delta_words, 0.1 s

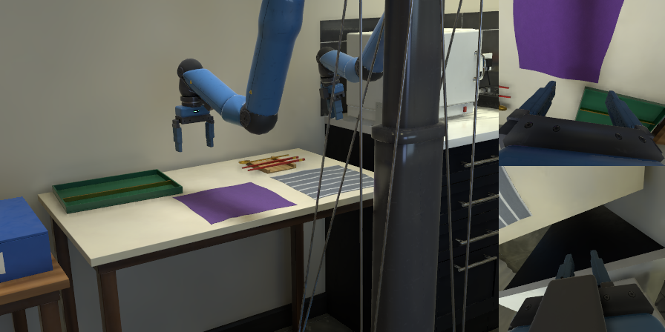R 313 412 2220, 16 99 6, -36 0 93, 34. L -181 404 1764, -1 100 0, -86 -1 -51, 94. Base. Camera 568, -1 26 97, 100 4 0

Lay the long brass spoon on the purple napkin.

R left 4 up 2 near 2 tipaway 0 L left 4 down 2 near 2 tipaway 0 B503534519
